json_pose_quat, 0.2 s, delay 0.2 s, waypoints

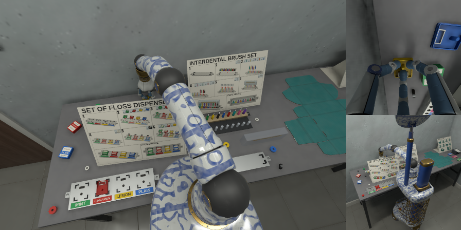R 666 167 22, 0 0 -100, -90 44 0, 14, tips 0 -16 147, 13 8 146, -13 7 146. Base. Head -10 57. Camera 10 139 800, 54 -10 -83, -17 -98 0
{"arm": {"position": [0.666, 0.167, 0.022], "rotation": [0.000, -0.527, 0.850, -0.002], "gripper": 0.014, "thumb": [0.000, -0.016, 0.147], "index": [0.013, 0.008, 0.146], "middle": [-0.013, 0.007, 0.146]}, "base": [0.000, 0.000, 0.000], "head": [-0.174, 0.988]}

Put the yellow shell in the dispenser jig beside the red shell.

{"arm": {"position": [0.666, 0.168, 0.022], "rotation": [0.001, -0.527, 0.850, -0.002], "gripper": 0.005, "thumb": [0.000, -0.010, 0.147], "index": [0.009, 0.005, 0.147], "middle": [-0.009, 0.005, 0.147]}}
